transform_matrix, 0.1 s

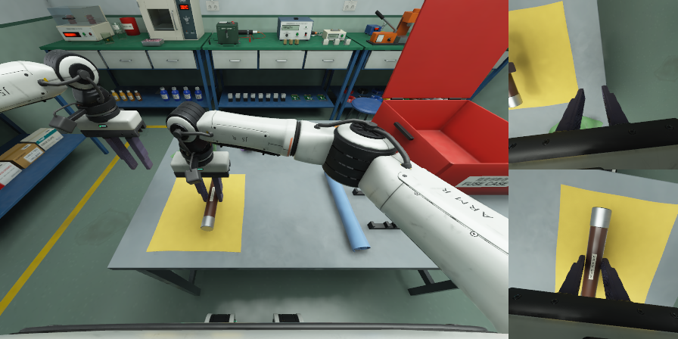R 433 125 860, -1 0 -100, 0 100 0, 34. L 506 345 926, 0 0 -100, 0 100 0, 36. Base. Head 0 48. Camera 149 0 1300, 67 0 -74, 0 -100 0
right matrix: -1.000 0.002 -0.006 0.433 0.002 1.000 -0.004 0.125 0.006 -0.004 -1.000 0.860; gripper: 0.034
left matrix: -1.000 -0.001 -0.003 0.506 -0.001 1.000 0.000 0.345 0.003 0.000 -1.000 0.926; gripper: 0.036
base: 0.000 0.000 0.000
head: -0.002 0.839

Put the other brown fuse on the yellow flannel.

right matrix: -1.000 0.002 -0.001 0.433 0.002 1.000 0.001 0.140 0.001 0.001 -1.000 0.844; gripper: 0.020
left matrix: -1.000 -0.001 -0.003 0.506 -0.001 1.000 -0.001 0.345 0.003 -0.001 -1.000 0.926
